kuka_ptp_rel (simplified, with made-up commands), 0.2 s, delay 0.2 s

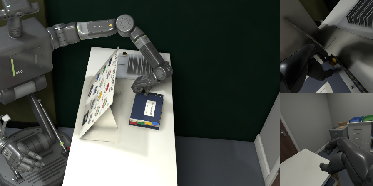R joints 95 67 -99 112 14 -24 133, 589 -207 201, 46 71 -53, 89 -35 29, 35, tips 15 22 124, 24 72 125, 7 72 125, -10 40 66, -21 39 60. L joints -60 125 32 66 136 -97 -157, 399 481 56, 0 0 -100, 87 49 0, 32, tips 15 -24 124, 24 -72 125, 6 -70 126, -10 -41 65, -22 -39 59. Torso joints 235. Base. Camera 1427 -524 1383, -53 51 -68, 63 77 9

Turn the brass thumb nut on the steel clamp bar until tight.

R: GRIP(35.0)
L: PTP_REL {A1 0.14, A2 -0.37, A3 -0.19, A4 -0.14, A5 -0.28, A6 -0.16, A7 -0.41}
L: GRIP(31.3)
